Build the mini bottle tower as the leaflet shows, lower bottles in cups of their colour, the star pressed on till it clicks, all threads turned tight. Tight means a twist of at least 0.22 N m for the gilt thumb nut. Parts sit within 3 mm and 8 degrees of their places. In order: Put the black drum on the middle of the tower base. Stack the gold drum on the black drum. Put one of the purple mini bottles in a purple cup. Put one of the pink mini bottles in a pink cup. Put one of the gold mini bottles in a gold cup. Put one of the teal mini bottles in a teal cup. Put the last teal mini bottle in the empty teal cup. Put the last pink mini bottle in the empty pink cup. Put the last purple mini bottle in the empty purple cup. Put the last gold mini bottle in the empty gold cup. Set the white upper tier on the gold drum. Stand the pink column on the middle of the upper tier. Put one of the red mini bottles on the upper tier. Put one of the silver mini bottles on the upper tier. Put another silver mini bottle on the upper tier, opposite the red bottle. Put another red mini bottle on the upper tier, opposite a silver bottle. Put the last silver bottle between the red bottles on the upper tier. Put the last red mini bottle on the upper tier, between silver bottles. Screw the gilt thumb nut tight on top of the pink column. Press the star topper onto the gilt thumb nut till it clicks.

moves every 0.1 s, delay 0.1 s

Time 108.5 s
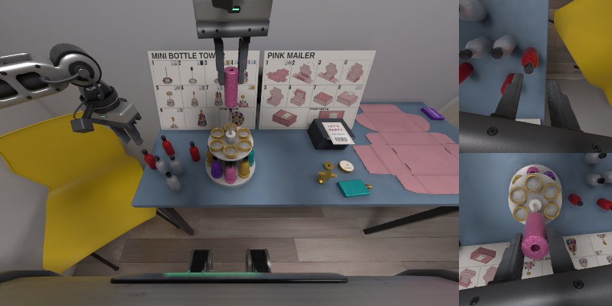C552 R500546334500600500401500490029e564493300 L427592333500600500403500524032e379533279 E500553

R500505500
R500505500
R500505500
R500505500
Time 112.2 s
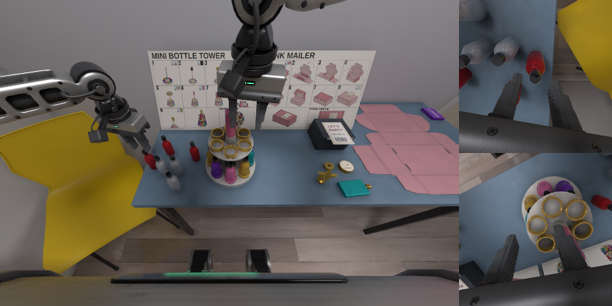C552 R513568321500600500404500527046e579495297 L429599333500600500403500524035e380535281 E500553

R552517507500516500500
R553518507500516500500e539509482
R553517506500517499500
R553517506500517499500
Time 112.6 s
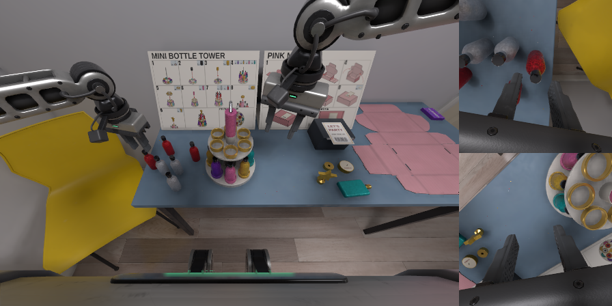C552 R533575323499600500411499547046e592498292 L429599333500600500403500524035e380535281 E500553

R552518506500516500500
R552518507500516500500e535527478
R553517507500516499500e534532477
R553517506500517499500e528529477
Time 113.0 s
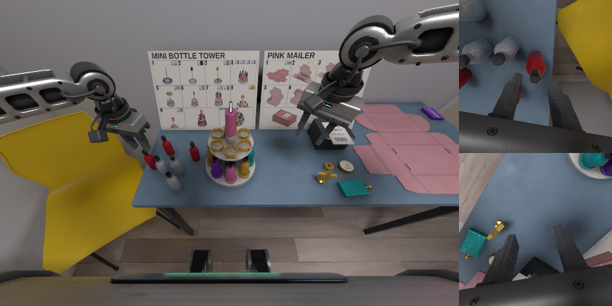C552 R558583326499600500428499569046e611510280 L429599333500600500403500524035e380535281 E500553

R552517506500517499500e524525476
R552518506500516500500e520522476
R550517506500515500500e515517479
R545515506500514499500
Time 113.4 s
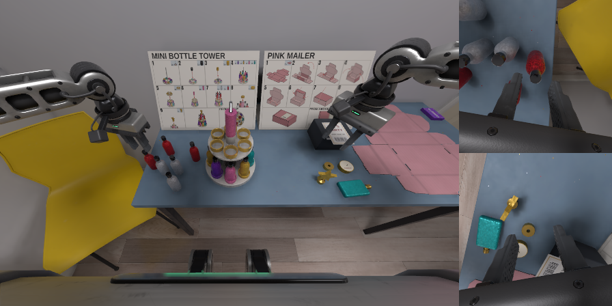C552 R578590328499600500444500583046e618518272 L429599333500600500403500524035e380535281 E500553

R533511504500510499500
R521506503500506500500
R510503502500503500500
hold
